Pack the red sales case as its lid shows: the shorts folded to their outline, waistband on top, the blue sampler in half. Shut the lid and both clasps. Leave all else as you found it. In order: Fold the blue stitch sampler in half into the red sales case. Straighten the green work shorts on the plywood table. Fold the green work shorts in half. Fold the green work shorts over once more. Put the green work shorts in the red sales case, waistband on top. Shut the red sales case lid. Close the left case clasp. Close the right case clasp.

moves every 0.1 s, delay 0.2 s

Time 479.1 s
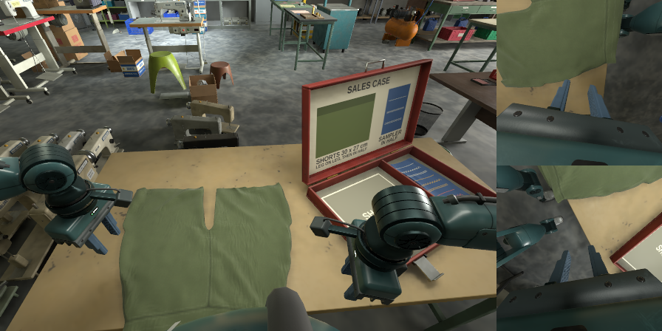C541 R551610294500600501519500598034e624547274 L428610317500600500482500402035e373541267 E508542

B504505482
B504505482
B503505482
B503505483
B503505484
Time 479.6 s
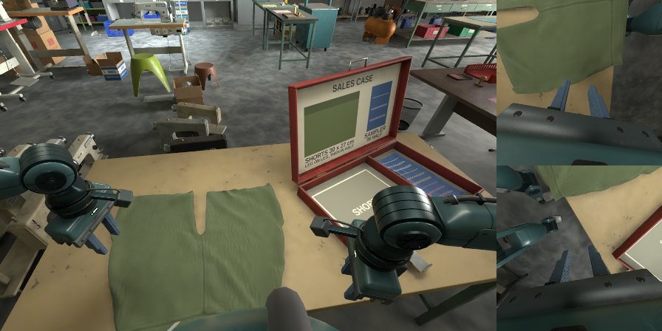C541 R551610294500600501519500598034e624547275 L428610317500600500482500402035e373541266 E508542

B503504484
B503504485
B503504486
B502504487
B502503488
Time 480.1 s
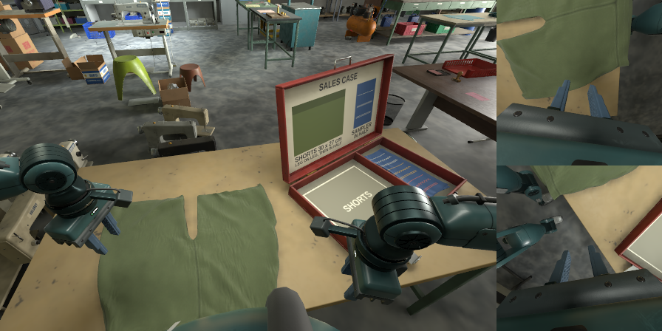C541 R551610294499600501519500598034e623547275 L428609317500600500482500402035e373541267 E508542

B502503490
B502503492
B501502493
B501501494
B501501496
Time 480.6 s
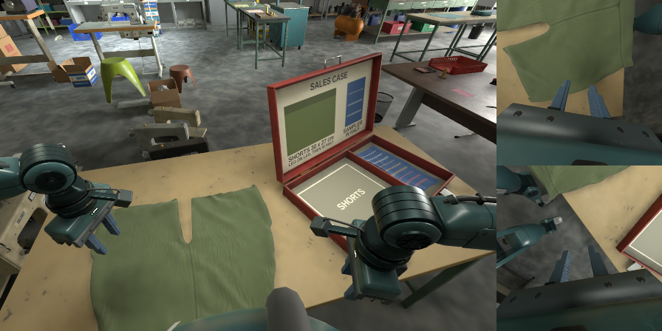C541 R551610294500600501519500598034e624547274 L428609317500600500482500402035e373541267 E508542

hold
B500500499
B500500498
B500501497
B501502496
